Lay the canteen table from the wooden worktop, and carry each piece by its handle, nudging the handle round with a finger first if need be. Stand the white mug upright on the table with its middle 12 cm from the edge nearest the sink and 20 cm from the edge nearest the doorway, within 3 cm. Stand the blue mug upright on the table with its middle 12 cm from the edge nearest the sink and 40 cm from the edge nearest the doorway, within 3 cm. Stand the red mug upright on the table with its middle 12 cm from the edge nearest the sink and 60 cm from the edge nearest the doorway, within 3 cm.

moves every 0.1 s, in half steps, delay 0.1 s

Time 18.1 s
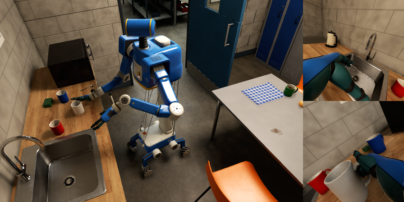C541 R330764551464524410407500537000t554600577i523546558m505550567e415764654 L400723471422559519524500597096t515512623i521394624m504394625e523723483

R501432507477500508500
R501412510485500507500i500501499m500500498e486494504
R500394513488498505500e463486518
R497382519491496504500i500501497m500501497e443476528
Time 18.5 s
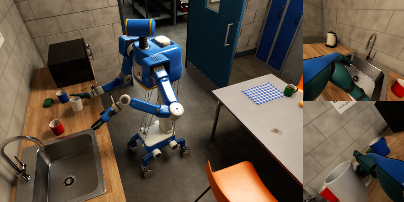C541 R330755552463510408407501537000t554600577i523547558m505550566e418765653 L400723471422559519524500597096t515512623i521394624m504394625e523723483

R491398525492488502500m500501497e436468542
R484428530495478502500m500501497e429456564
R481460531497472501500m500501497e433452573
R481478526497474501500m500501497e444452565
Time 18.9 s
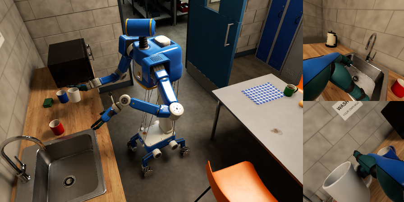C541 R329735555468504405405500532000t554600577i522546556m505549564e407759661 L400723471421559519524500597096t515512623i521394624m504394625e523723483

R487490520497482501500m500501497
R494494511498490499500m500501497
R502496505m500501497
Rm500501497
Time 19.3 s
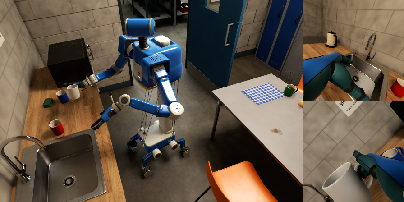C541 R326731559483502402402500517000t554600577i522546555m505548562e399752671 L400723471422559519524500597096t515512623i521394624m504394625e523723483

Rm500501497
R501496503m500501497
Rm500501497
Rm500501497 B500500501
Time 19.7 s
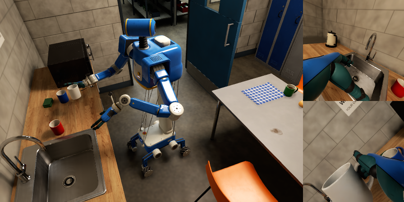C541 R326731559483502401401501517000t554600577i522546555m505547561e399752671 L400723471422559519524500597096t515512623i521394624m504394625e523723483

Rm500501497 B500501504
Rt502500501m500501497 B500502508
Rt504498501m500501497 B500503512
Rt507497502m500501497 B500503517
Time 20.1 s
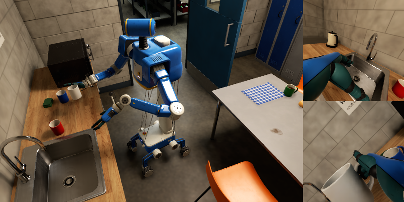C541 R326731557484502401401501516000t555600578i522546555m505547560e398752670 L402723470421559518522500597096t515512623i521394624m504394625e525723483

Rt507497502m500501497 B500504521
Rm500501497 B500504525
Rt503499500 B500505529
Rm500501497 B500506534
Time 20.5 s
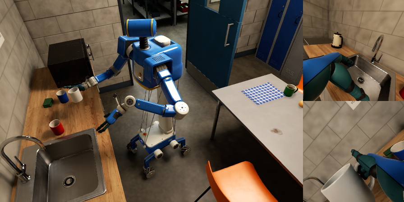C541 R331731546490502401401501510000t564596580i522546555m505546559e396752663 L411723463420559514517500599096t515512623i521394624m504394625e533723484

B500507538
Rt499500500m500501497 B500508542
B500508546
Rm500501497 B500509550
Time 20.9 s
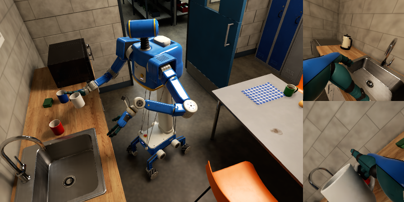C541 R338731530499502400400501501000t565596579i522546555m505546558e392752650 L425723455419559506508500600096t515512623i521394624m504394625e547723487

B500510553
B500511557
Rm499501497 B500511560
B499511564
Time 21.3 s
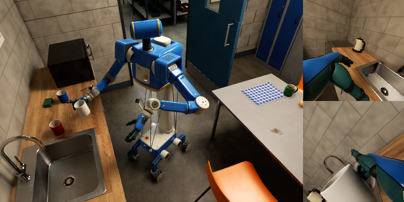C541 R356732502516502401401501484000t564596579i522546555m506545557e388752632 L455723443420559493491500600096t515512623i521394624m504394625e567723495

B499512567
Rm500502497 B500512570
B500513571
B499514575
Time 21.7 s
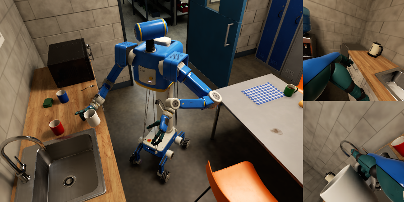C541 R381731475535502406406500465000t565596580i522545555m505545556e388752609 L490723436422559477472500596096t515512623i521394624m504394625e590723508

Rm500502497 B499514577
B500514579
B500515582
Rm499502497 B499515584
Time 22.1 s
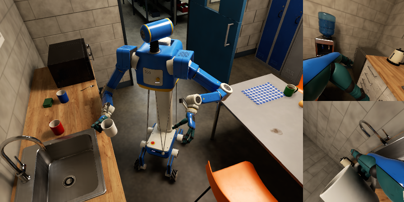C541 R417731450555502416416500445000t565595580i522546555m506545555e394752582 L531723436429559461451500587096t515512623i521394624m504394625e613723529

B499515585
B499516586
B499516588
B499516590
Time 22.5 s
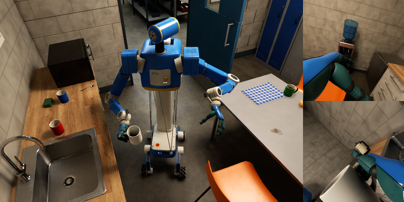C541 R461732432574502432432500426000t565595580i522546555m505545555e407752555 L576723447441559445431500573096t515512623i521394624m504394625e632723557

B499516590
Rm500502498 B499516589
Rt497502500 B499516591
Rt494503499 B499516591
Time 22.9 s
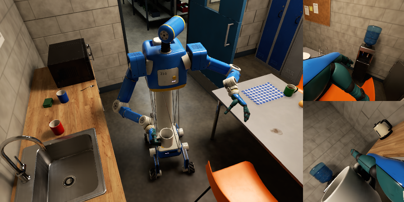C541 R512732427589502454454500411000t565595580i522546556m505545553e428752531 L619723470458559431415500552096t515512623i521394624m504394625e645723591

B499517591
Ri501502499 B499517591
Rt496501499 B500516590
B500516590
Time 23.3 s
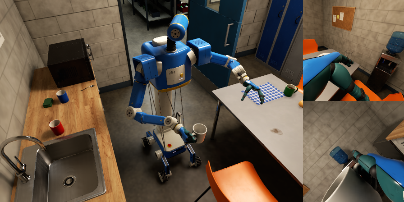C541 R563732434598502479479500402000t559598579i522546556m505545553e454752512 L654723504477559422404500528096t515512623i521394624m504394625e647723628

Rt497501499 B499516589
Rt498501500 B499516588
B499516588
B499516586
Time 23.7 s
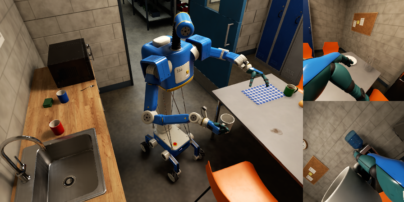C541 R609732454600502505505500400000t555599578i522546556m505545553e484752502 L679723545498559419400500502096t515512623i521394624m504394625e641723663

B499515584
B499514582
B500514580
B500514577
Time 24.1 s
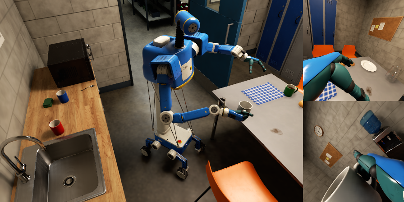C541 R647731484596502529529500404000t555600578i522546556m505545553e514752499 L692723590518559421403500478096t515512623i521394624m504394625e626723694

B500514575
B499513572
B499513570
B499512567
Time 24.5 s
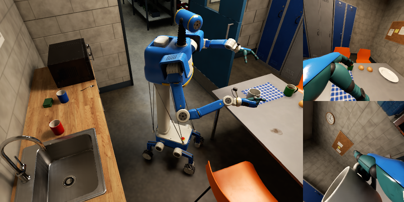C541 R674732517587502549549500413000t555600578i522546556m505545553e540752503 L695723630535559427410500457096t515512623i521394624m504394625e607723718

B500512563
B500511560
B500510557
B500509553
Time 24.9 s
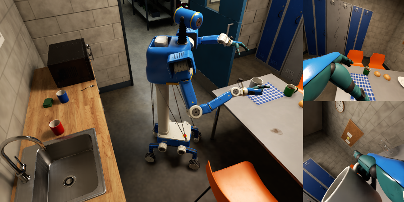C541 R690731550576502565565500424000t555600578i522546556m505545553e562752511 L689723665548559435419500441096t515512623i521394624m504394625e587723735

B500509549
B500508546
B500508542
B500507539
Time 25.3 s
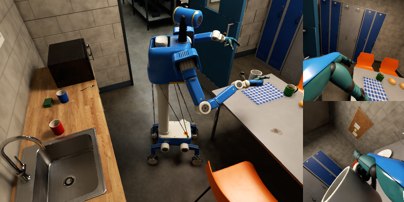C541 R697731574567502574574500433000t555600578i522546556m505545553e577752519 L682723688556559442428500431096t515512623i521394624m504394625e570723745

B500506534
B500505530
B500505525
B500504521
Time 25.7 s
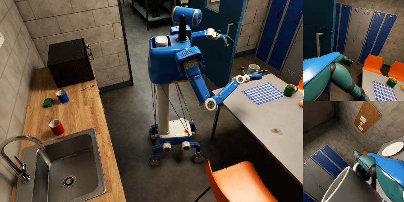C541 R702731597558502581581500442000t555600578i522546556m505545553e587752527 L673723708562559449437500423096t515512623i521394624m504394625e557723750

B500503517
B500502513
B500501508
hold
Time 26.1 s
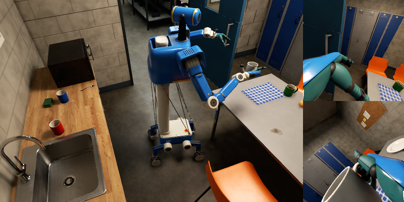C541 R703731606554502584584500446000t555600578i522546556m505545553e592752531 L668723716565559452441500420096t515512623i521394624m504394625e550723753

hold
hold
hold
hold
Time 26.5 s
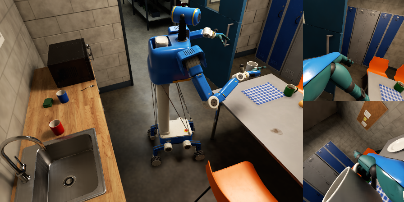C541 R703731608553502585585500447000t555600578i522546556m505545553e593752532 L667723717565559452441500419096t515512623i521394624m504394625e549723753

hold
R492516502499498502500
R485540507497494501500
R477564513497490501500
R473574515497488501500
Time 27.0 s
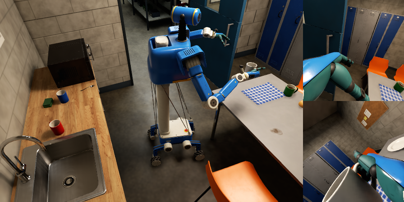C541 R702735608552503585586500448000t555600578i522546556m505545553e591753532 L667723717565559452441500419096t515512623i521394624m504394625e549723753

R472590519496488503500
R469598519495488502500
R467602523495486502500
R468604521494486503500
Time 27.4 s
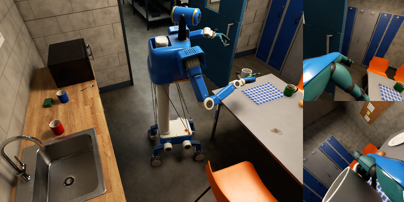C541 R697752612545505589589499455000t555600578i522546556m505545553e584758536 L667723717565559452441500419096t515512623i521394624m504394625e549723753

R471606520495486504500
R471608520496488503500
R476608519497490501500
R480608516497494501500
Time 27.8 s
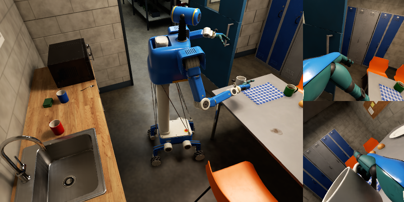C541 R691774617537509593593499463000t555600578i522546556m505545553e579762542 L667723717565559452441500419096t515512623i521394624m504394625e549723753

R486598513e490520568
R489592512
R491576509
R493562505
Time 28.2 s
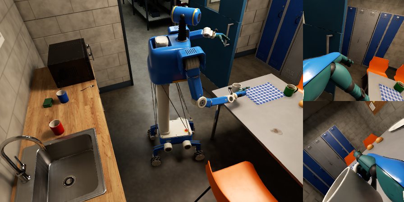C541 R688792619534510594594498466000t555600578i523546556m505545553e576766554 L667723717565559452441500419096t515512623i521394624m504394625e549723753

R496546503499500502500
R497536501
R498528499
R498524499
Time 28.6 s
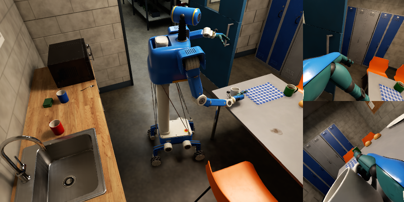C541 R687805621534510594594499466000t555600578i523546556m505545553e578766561 L667723717565559452441500419096t515512623i521394624m504394625e549723753

R499514497
hold
hold
R498498499
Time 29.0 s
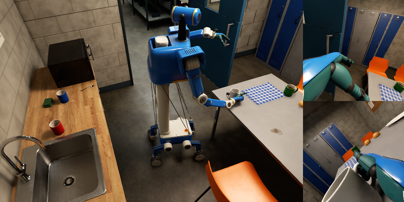C541 R687809621534510594594499466000t555600578i523546556m505545553e580766563 L667723717565559452441500419096t515512623i521394624m504394625e549723753

hold
R498498499500500500500i500500499m500501500
R495500497t503499501i500500516m500500519
R493500496t506497501i500512534m500514542
R493500496t509496502i500519535m500521543
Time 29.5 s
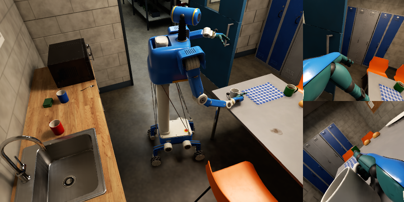C541 R687809621534510594594499466000t555600578i523544558m505544556e580766563 L667723717565559452441500419096t515512623i521394624m504394625e549723753

R494498494i500522526m500522529
R495496493i501517513m500515512
R495496493i500515509m500507504
R494498494i500503502
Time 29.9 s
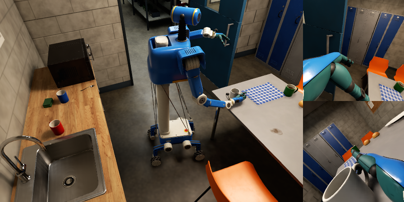C541 R686809620534510594594499466000t564596580i522566596m505565601e579766563 L667723717565559452441500419096t515512623i521394624m504394625e549723753

R494498494i500497498
R495498493
R495498493i500496498
R493500492i500498499
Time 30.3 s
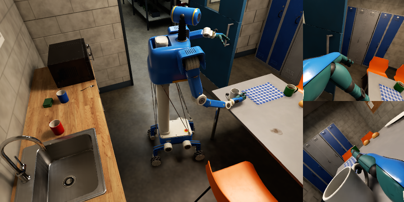C541 R685809619534510594594499466000t564596580i523567597m505568602e578766562 L667723717565559452441500419096t515512623i521394624m504394625e549723753

R492498493
R493498492
hold
hold
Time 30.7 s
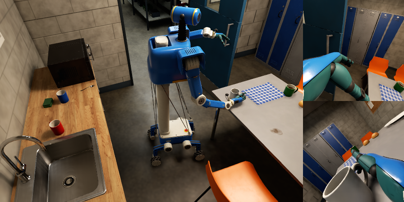C541 R684810618534510594594499466000t564596580i523566597m505568602e577766561 L667723717565559452441500419096t515512623i521394624m504394625e549723753

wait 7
Ri500501500
R506496497
R523496496
R537492486
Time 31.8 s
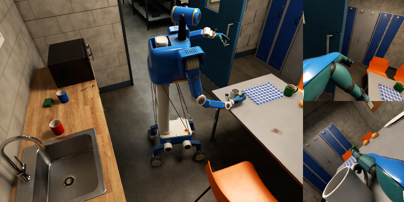C541 R684809618534510594594499466000t564596580i523566597m505568602e577766561 L667723717565559452441500419096t515512623i521394624m504394625e549723753

R542488468
R539468453495500502500i500499500
R532440454488500505500
R521410461483500507500
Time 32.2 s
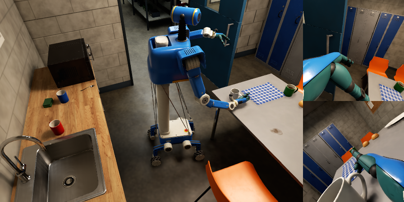C541 R692807613534511593594499466000t564596580i523567597m505568602e584764558 L668723717565559452441500419096t515512623i521394624m504394625e549723753

R514392471477500508500
R506382481475502509500
R502380492475504512500
R495384509477510513500e572398398
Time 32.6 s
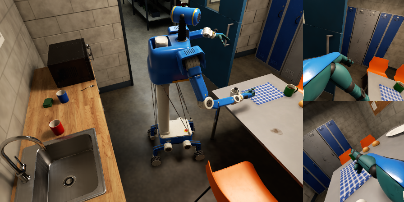C541 R696789607533526591594499466000t564596580i523566597m505568602e587756535 L667723717565559452441500419096t515512623i521394624m504394625e549723753

R486388529477518513500e571412436
R480392546480524512500e567436477
R476394553480526512500e566460509
R477392556480526512500e569474536
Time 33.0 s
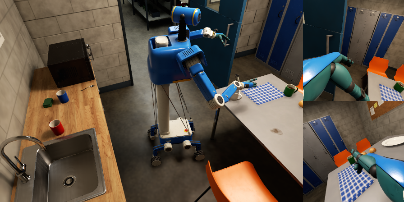C541 R694768611540542582590502456000t564596580i523566597m505568602e599740521 L667723717565559452441500419096t515512623i521394624m504394625e549723753

R478396556480526512500e572484555
R479400555480526512500e576484573
R482410549483524511500e572484580
R483420543485520510500e566482579
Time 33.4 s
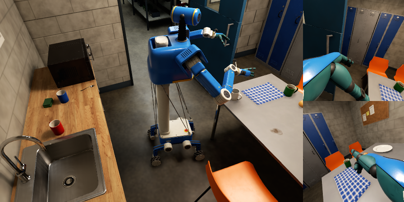C541 R690749621549555567580501440000t564596580i523566597m505568602e612736529 L667723717565559452441500419096t515512623i521394624m504394625e549723753

R485434535487518507500e554482573
R489452524491512504500
R494474511
R498492499499502502500
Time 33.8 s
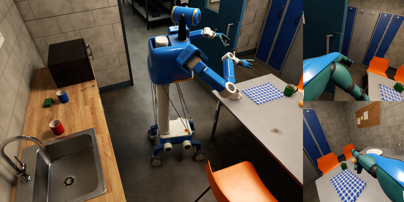C541 R688737628554563556572500431000t564596580i523566597m505568602e623732542 L667723717565559452441500419096t515512623i521394624m504394625e549723753

hold
hold
hold
hold
